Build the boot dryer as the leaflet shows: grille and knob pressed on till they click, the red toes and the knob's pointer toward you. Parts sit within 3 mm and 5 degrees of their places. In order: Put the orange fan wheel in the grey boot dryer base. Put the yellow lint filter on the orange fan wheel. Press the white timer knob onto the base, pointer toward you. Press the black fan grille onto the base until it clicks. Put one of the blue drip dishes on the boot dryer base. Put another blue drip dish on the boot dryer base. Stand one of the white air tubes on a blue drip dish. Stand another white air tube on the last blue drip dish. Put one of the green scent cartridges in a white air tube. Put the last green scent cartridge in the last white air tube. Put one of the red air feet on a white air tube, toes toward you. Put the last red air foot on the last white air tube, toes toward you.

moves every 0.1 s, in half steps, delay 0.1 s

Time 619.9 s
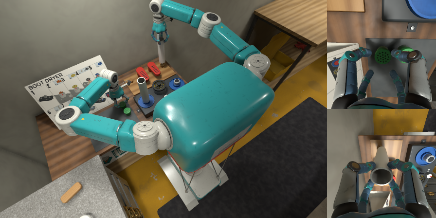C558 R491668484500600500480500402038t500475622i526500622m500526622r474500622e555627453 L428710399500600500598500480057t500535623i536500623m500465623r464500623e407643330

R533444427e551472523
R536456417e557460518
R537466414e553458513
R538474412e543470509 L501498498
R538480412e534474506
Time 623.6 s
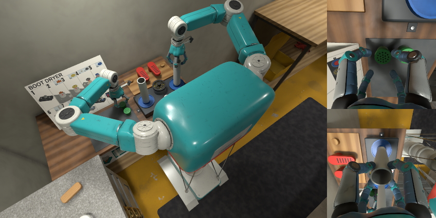C558 R515667433500600500480500402038t500475622i526500622m500526622r474500622e580618461 L428710399500600500598500480057t500535622i536500623m500465623r464500623e407643330

R503506499
R503502497
hold
R501500498
hold
R501496498
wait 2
R503498499
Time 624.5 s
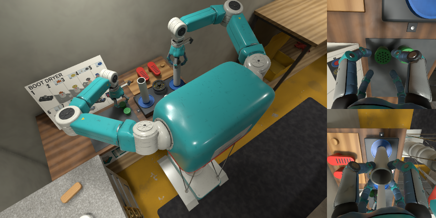C558 R515668432500600500480500402038t500475622i526500622m500526622r474500622e580619462 L428710399500600500598500480057t500535622i536500623m500465623r464500623e407643330

Rt500515494i478500490m501479492r521500490
R501500498t500506498i490500497m500491497r509500497 L503506497
Rt500499500i501500500m500501500r499500500 L504518495
Rt500498500i502500500m500502500r498500500 L504524495
Rt500497500i503500500m500503500r497500500 L503526497
Rt500496500i503500500m500503500r497500500 L503522499
Rt500489500i511500500m500511500r489500500 L500514500
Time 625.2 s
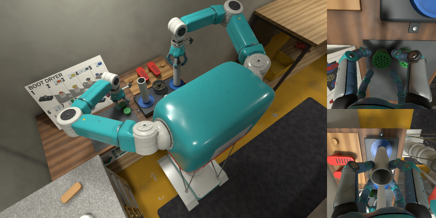C558 R515669432500600500480500402043t500472623i528500623m500529623r472500623e580619462 L428715398500600500598500480057t500535622i536500623m500465623r464500623e407646330

Rt500482500i518500500m500518500r482500500
Rt500481500i520500500m500519500r480500500
R503482499m500514500 L503498499
R503462499i508500500r492500500
R514446509
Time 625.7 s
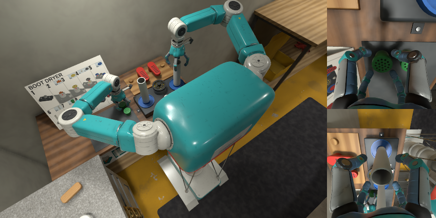C558 R515668432500600500480500402082t500452623i548500623m500547623r453500623e581618462 L428717398500600500598500480057t500535622i536500623m500465623r464500623e407647331

R530442523
R553454542
R572472555
R580484562
R579488564e590500498
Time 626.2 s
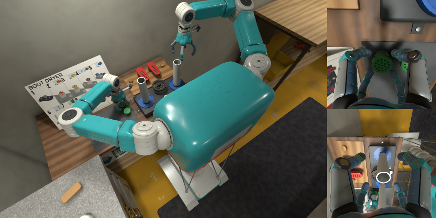C558 R523656440500600500480500402087t500450623i550500623m500550623r450500623e594614462 L428718398500600500598500480057t500535622i536500623m500465623r464500623e407647331

R579490564
R581492565
R581492565
R579490564
R573490558
